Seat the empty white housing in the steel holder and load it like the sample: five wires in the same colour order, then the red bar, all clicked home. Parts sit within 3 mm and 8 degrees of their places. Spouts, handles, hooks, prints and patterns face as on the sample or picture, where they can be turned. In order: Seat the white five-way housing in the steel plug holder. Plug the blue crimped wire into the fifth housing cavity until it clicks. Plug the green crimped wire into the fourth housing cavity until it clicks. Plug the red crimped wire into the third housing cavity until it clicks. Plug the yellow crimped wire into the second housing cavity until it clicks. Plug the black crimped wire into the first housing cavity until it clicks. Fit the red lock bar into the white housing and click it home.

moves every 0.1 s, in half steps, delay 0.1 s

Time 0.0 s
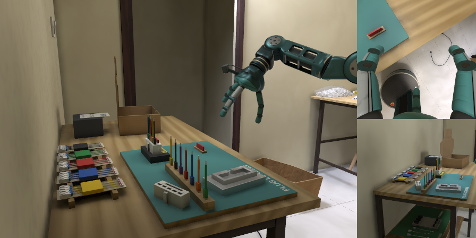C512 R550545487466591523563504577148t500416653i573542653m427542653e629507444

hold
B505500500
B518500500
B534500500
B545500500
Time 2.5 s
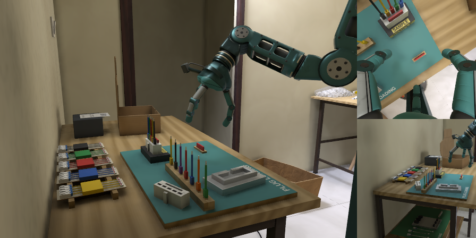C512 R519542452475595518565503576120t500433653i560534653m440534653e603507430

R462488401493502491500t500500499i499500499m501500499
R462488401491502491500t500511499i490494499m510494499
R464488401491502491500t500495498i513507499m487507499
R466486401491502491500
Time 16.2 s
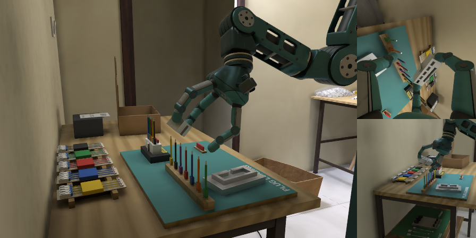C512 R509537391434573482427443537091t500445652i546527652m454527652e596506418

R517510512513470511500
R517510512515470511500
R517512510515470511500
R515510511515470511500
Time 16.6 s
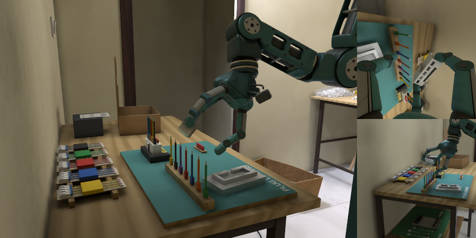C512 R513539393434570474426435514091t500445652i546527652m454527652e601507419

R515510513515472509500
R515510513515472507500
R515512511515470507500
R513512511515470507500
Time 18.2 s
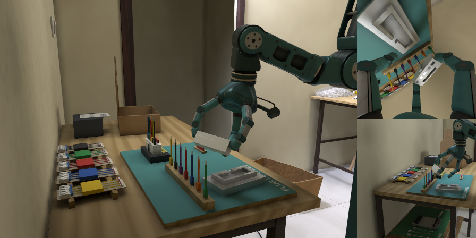C512 R524547401459581458462443427091t500445652i546527652m454527652e603508420

R507506507520470498500
R507506507520470498500
R507506505520470496500
R505506506520468496500
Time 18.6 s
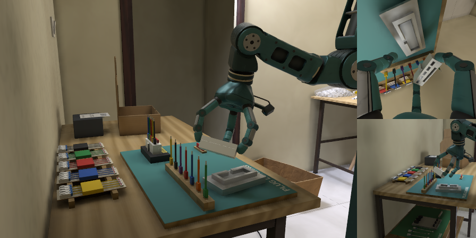C512 R525549403470588462479456413091t500445652i546527652m454527652e602508419

R505506506520468496500
R505506506520470496500
R507506505520470496500
R505506506520468496500
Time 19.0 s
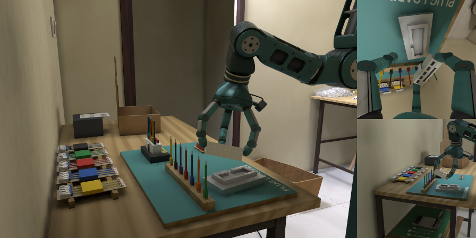C512 R527550404481594470500469405091t500445652i546527652m454527652e600507418

R504506504522468496500
R504506504522470496500
R504506504522470496500
R507506505519468494500
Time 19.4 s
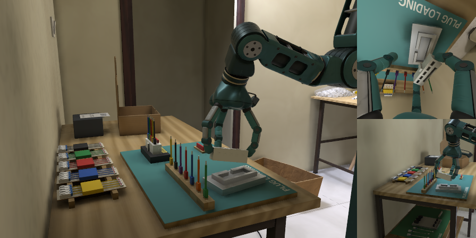C512 R528552406490598482522484404091t500445652i546527652m454527652e600507416

R507508505519468494500
R505512506521470494500
R504518504519470494500
R502520502514480497500
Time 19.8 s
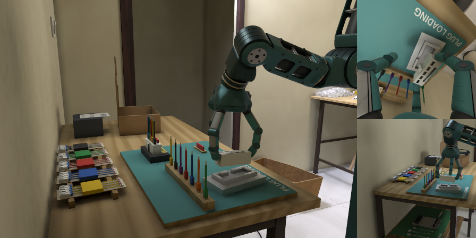C512 R529554407498600496543498410091t500445652i546527652m454527652e600507415

R504520502506490497500
R502512502502496500500
hold
hold
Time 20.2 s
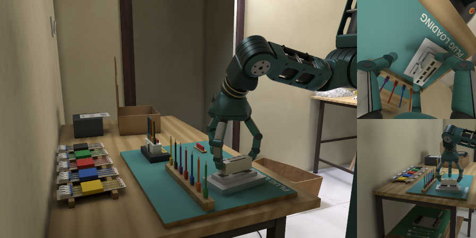C512 R530558408499600501550501413091t500445652i546527652m454527652e601507415

hold
hold
hold
hold
R500500500
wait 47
R500502500
R498506498498502500500
R498510498
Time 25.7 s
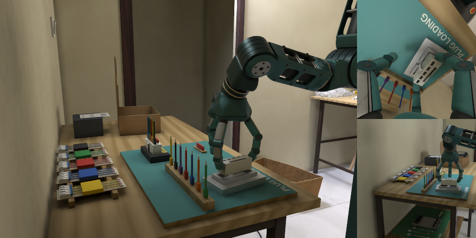C512 R530558408499600501550501413091t500445652i546527652m454527652e601507415

R500510500
R502510500
R502510500
R500510500
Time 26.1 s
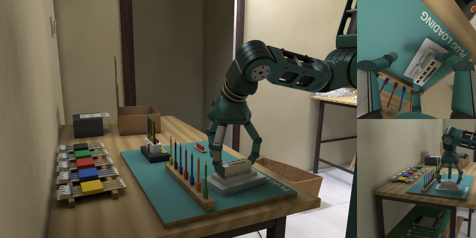C512 R530560407499600500549500413091t500445652i546527652m454527652e601507415

R500508500
R500504500
R500502500
hold
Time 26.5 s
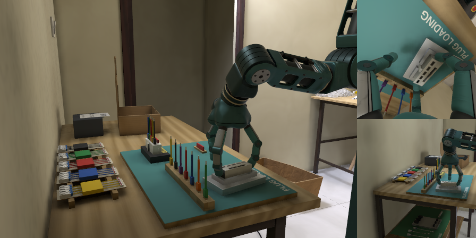C512 R530562407499600500549500413091t500445652i546527652m454527652e601507415

Ri493496500
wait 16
Rt500499500i496498500m504498500
Rt500497500i501501500m499501500
Rt500496500i504503500m496502500
Ri505503500m496503500
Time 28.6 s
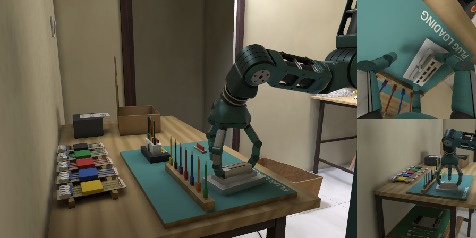C512 R530562407499600500549500413095t500443653i548527652m452528653e601507415

Rm496502500
Ri502501500m498501500
hold
R500496500
R500484500
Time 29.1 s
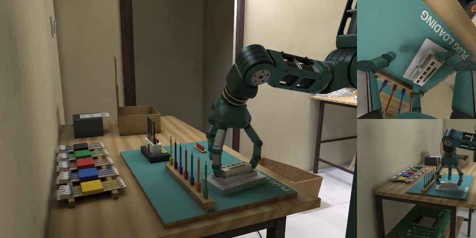C512 R530562407499600500549500413101t500441653i551529652m449529653e601507415

R500472500
R500472500
R500478500
hold
